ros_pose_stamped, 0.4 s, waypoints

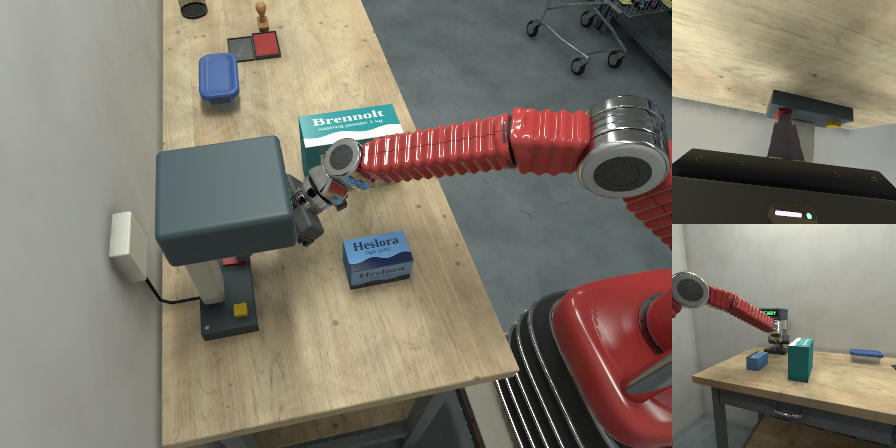R 307 830 55, -14 81 -57, -98 -17 0, 0. Camera -203 751 837, 56 -12 -82, -20 -98 0
pose: {position: {x: 0.3069, y: 0.8297, z: 0.0546}, orientation: {x: -0.679, y: 0.570, z: 0.353, w: 0.297}}
gripper: {position: 0.0000}

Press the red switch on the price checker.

pose: {position: {x: 0.3091, y: 0.8139, z: 0.0796}, orientation: {x: -0.680, y: 0.571, z: 0.352, w: 0.297}}
gripper: {position: 0.0400}
